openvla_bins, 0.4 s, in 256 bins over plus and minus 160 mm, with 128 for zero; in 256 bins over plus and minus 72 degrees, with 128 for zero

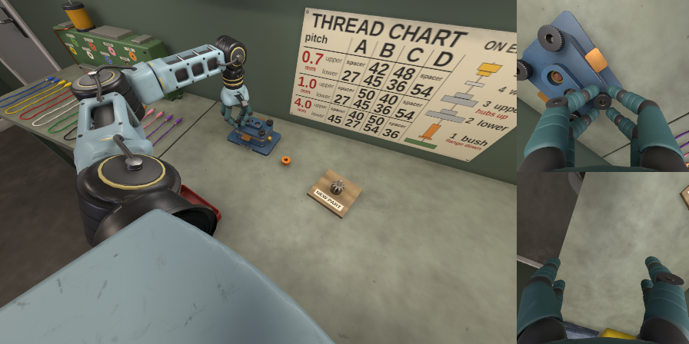R 406 181 177, -1 61 79, -3 -79 61, 112, tips 19 -66 131, 19 66 131, -19 66 131, -19 -66 131. L -74 -181 685, 0 61 79, -91 33 -26, 9, tips 19 13 131, 19 -12 131, -19 -13 131, -19 13 131. Base. Head 47 52. Camera 520, 0 -61 -79

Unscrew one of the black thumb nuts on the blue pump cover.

128 127 128 128 127 127 255 128 128 128 128 128 128 128 128 128 128 128 128 128 127 127 129 141 145 25 128 128 128 128 128 128 128 128 128 128 128 128 128 128 128 128 128
